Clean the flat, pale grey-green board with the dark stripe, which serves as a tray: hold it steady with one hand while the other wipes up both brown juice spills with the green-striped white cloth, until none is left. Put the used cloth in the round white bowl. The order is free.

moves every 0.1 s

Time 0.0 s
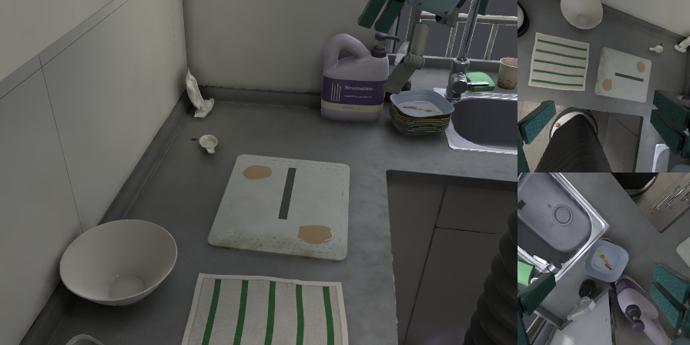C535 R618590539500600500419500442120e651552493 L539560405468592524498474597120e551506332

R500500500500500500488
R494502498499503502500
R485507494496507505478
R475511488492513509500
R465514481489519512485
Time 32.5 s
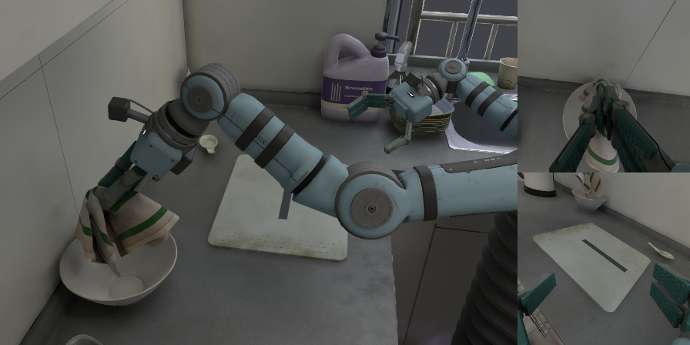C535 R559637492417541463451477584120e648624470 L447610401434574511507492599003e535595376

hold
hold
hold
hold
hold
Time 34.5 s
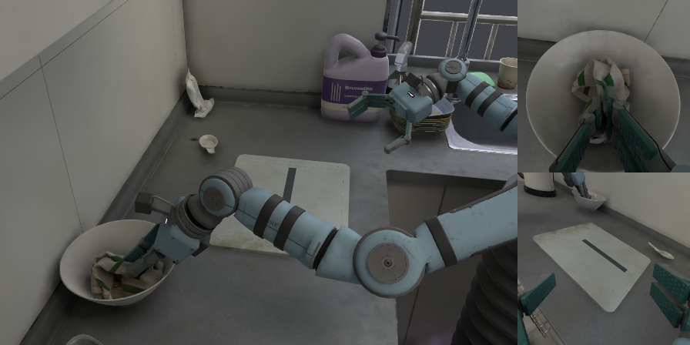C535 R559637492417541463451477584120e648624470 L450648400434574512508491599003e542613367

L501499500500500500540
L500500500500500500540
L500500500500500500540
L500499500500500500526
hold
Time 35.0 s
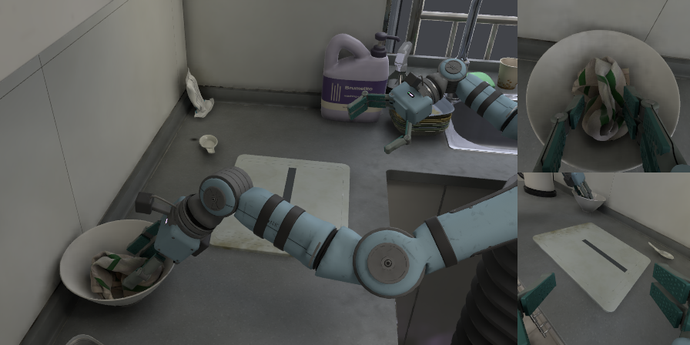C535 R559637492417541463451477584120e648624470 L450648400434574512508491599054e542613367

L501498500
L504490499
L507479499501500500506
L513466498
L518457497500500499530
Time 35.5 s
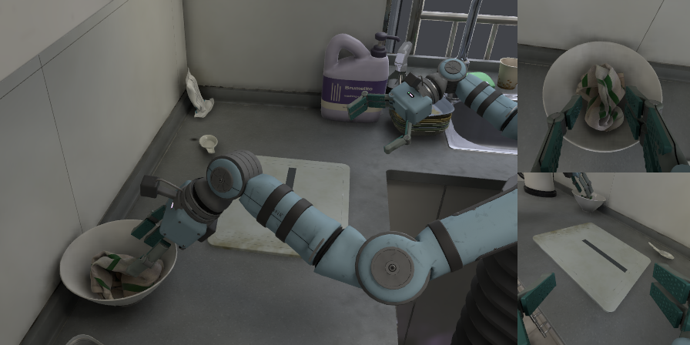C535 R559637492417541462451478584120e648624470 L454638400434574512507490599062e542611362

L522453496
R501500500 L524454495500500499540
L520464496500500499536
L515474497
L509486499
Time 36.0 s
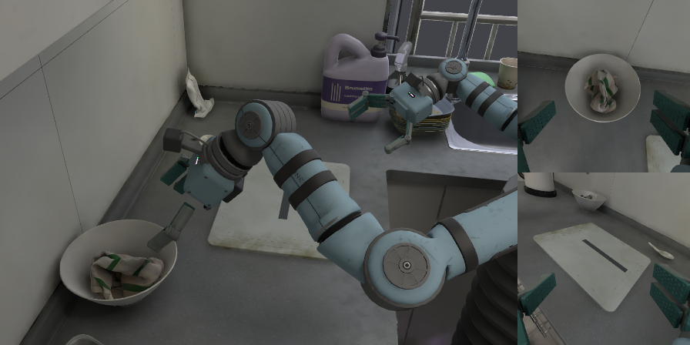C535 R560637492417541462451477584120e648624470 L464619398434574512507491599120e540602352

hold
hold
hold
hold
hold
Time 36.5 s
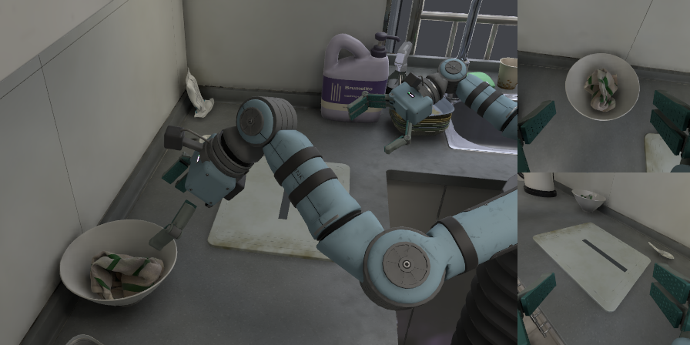C535 R560637492417541463451477584120e648624470 L465619398434575512507491599120e540602352

hold
hold
hold
hold
hold
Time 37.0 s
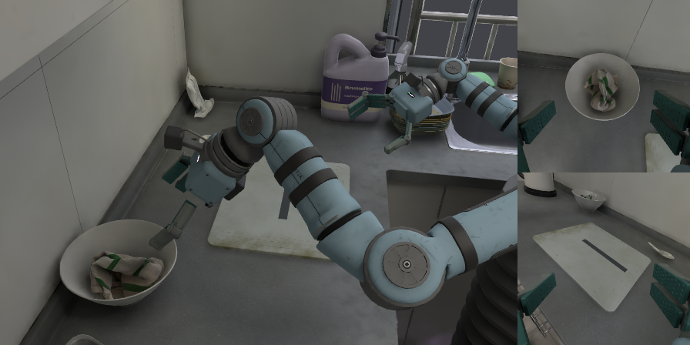C535 R560637492417541463451477584120e648624470 L465619398434575512507491599120e540602352

hold
hold
hold
hold
hold
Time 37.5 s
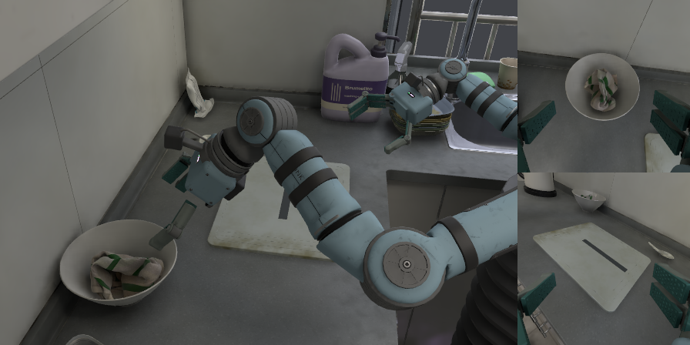C535 R560637492417541463451477584120e648624470 L465619398434575512507491599120e540602352

done
